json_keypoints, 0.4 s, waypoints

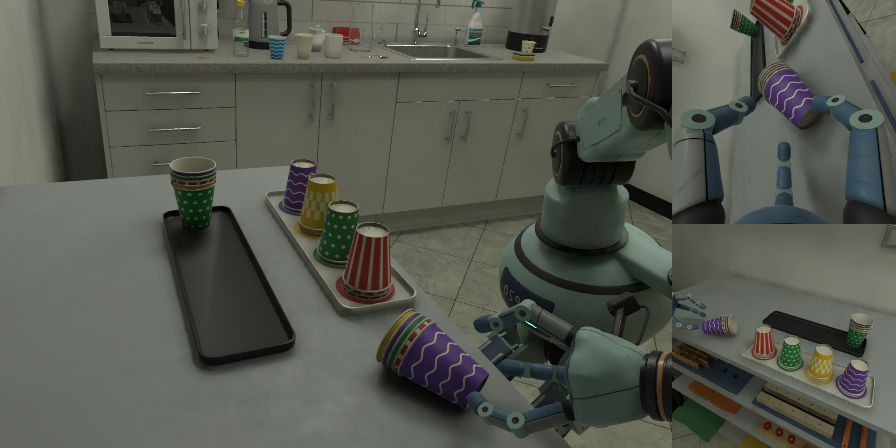R 401 324 925, 42 -81 -41, -14 39 -91, 72, tips 0 -44 146, 39 22 147, -38 22 146. Base. Camera 756 667 1306, -37 -82 -44, -92 38 7
{"arm": {"points": [349.6, 421.2, 973.7, 406.8, 306.3, 967.0, 394.3, 342.0, 882.9], "thumb": [0.0, -43.8, 146.5], "index": [38.5, 21.9, 146.6], "middle": [-38.2, 22.3, 146.3]}, "base": [0.0, 0.0, 0.000]}

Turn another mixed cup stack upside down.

{"arm": {"points": [347.4, 425.5, 948.2, 406.5, 311.9, 960.1, 394.8, 334.2, 871.0], "thumb": [0.0, -44.2, 146.5], "index": [39.0, 22.1, 146.7], "middle": [-38.5, 22.6, 146.3]}, "base": [-0.1, 0.0, 0.000]}
